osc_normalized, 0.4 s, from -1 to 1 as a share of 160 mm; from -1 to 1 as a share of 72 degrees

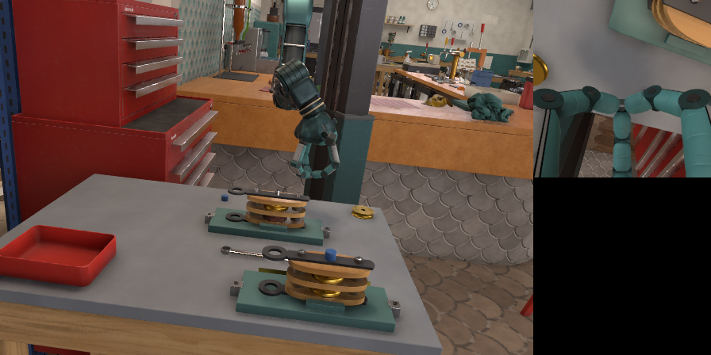R 141 386 949, 0 0 -100, 84 -54 0, 8, tips 0 -12 136, 10 6 136, -11 6 135. Base. Camera 544 1287 1277, -29 -90 -33, -96 28 10

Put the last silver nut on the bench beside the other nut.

[-0.082, -0.119, -0.437, -0.002, -0.001, 0.128, 1.00, 0.000, 0.000, 0.000, 0.000, 0.000, 0.000, 0.000, 0.000, 0.000, 0.000, 0.000, 0.000]
